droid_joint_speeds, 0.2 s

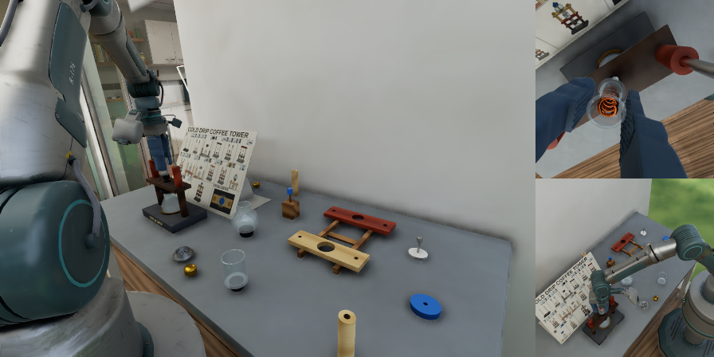R joints -42 37 83 0 60 -78, 497 412 190, 0 -1 -100, -87 -50 0, 33. Torso joints 84. Base. Camera -23 -320 423, 79 51 -34, 52 -85 -7

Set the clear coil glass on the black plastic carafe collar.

[0.00, 0.02, 0.04, 0.00, -0.06, 0.00, 0.70, 0.000, 0.000, 0.000, 0.00]
